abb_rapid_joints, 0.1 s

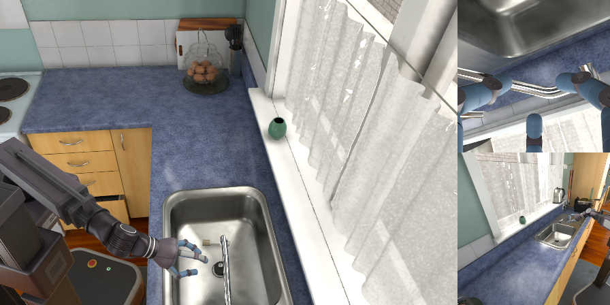R joints 108 19 32 44 -51 -95, -27 -656 1042, 32 -77 -55, 73 -17 66, 49, tips 0 -33 147, 28 17 147, -27 16 146. Torso joints 698. Camera -566 -874 2045, 71 19 -68, 29 -96 4
MoveAbsJ [108.4,19.1,32.4,44.5,-50.9,-94.9], vmax, fine, tool0;
g_MoveTo 48.9;
Set_thumb [0.0,-32.7,146.8];
Set_index [28.5,16.6,147.0];
Set_middle [-27.2,16.4,146.1];
Set_torso [698.2];

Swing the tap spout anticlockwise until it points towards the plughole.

MoveAbsJ [110.1,11.5,24.8,45.1,-52.3,-96.2], vmax, fine, tool0;
g_MoveTo 49.9;
Set_thumb [0.0,-32.6,146.7];
Set_index [28.5,16.7,147.0];
Set_middle [-28.7,16.4,146.8];
